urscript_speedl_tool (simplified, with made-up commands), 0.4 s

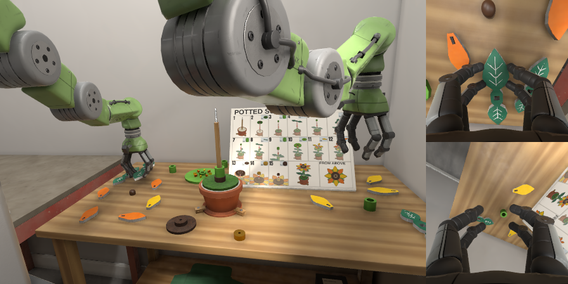R 351 205 599, 0 100 0, -30 0 95, 45, tips 18 -31 147, 18 30 147, -18 30 147, -18 -30 146. L -322 359 949, 0 100 0, -99 0 14, 38, tips 19 24 147, 18 -30 146, -18 -28 146, -18 24 146. Base. Camera 402, -2 26 97, 100 7 0

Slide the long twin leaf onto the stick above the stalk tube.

right: speedl(in_tool([0.000, 0.000, 0.000, 0.00, 0.00, 0.00]), a=5)
right: rq_move(164)
right: set_thumb([0.000, 0.000, 0.000])
right: set_index([0.000, 0.000, 0.000])
right: set_middle([0.000, 0.000, 0.000])
right: set_ring([0.000, 0.000, 0.000])
left: speedl(in_tool([0.062, -0.125, -0.143, 0.01, 0.00, -0.57]), a=5)
left: rq_move(208)
left: set_thumb([0.000, 0.000, 0.000])
left: set_index([0.000, 0.000, 0.000])
left: set_middle([0.000, 0.000, 0.000])
left: set_ring([0.000, 0.000, 0.000])
set_base([0.000, 0.000, 0.000])
